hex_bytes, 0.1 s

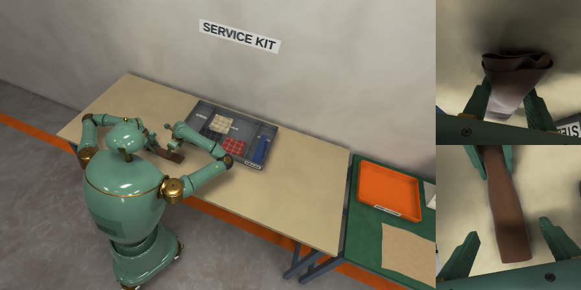R -195 1189 910, -32 94 13, 40 1 91, 80. L -302 1271 950, 52 82 -23, 41 0 91, 41. Base. Camera 1287, 5 78 62, 100 -7 0

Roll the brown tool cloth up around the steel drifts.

80080080080080080045B804800804800800800B76800800800
